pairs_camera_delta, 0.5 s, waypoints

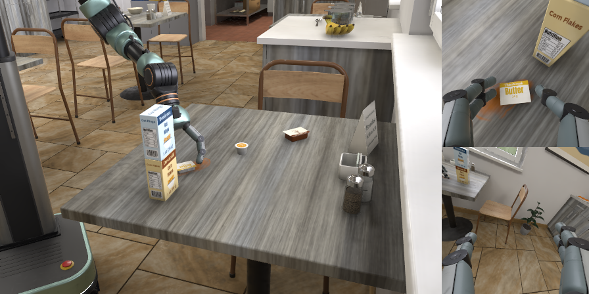R -804 6 834, 78 52 -34, -42 2 -91, 126, tips 0 -75 146, 12 74 147, -12 74 147. L -96 38 1047, 27 96 -9, -95 24 -22, 65, tips 0 42 146, 12 -39 147, -12 -40 147. Camera 1252, -3 -90 -43

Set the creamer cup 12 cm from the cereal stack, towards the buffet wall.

R: position x=+0 y=-1 z=+0 rotation rx=-0.1 ry=+0.0 rz=+0.0 | L: position x=+33 y=-70 z=+12 rotation rx=+0.8 ry=-7.7 rz=-3.7 grip=+3 thumb thumb_x=+0 thumb_y=+1 thumb_z=+0 index index_x=+0 index_y=-2 index_z=+0 middle middle_x=+0 middle_y=-3 middle_z=+0
